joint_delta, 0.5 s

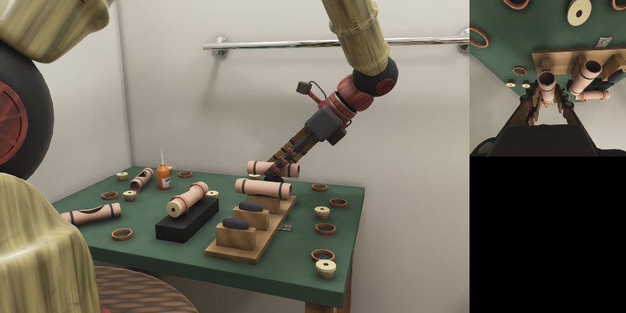R joints 43 40 22 72 44 71 46, 609 -297 84, 27 64 -72, -92 39 0, 28. Torso joints 149. Camera -233 -183 336, 97 -3 -26, -4 -100 -2

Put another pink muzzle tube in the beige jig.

R494521509493506480488490
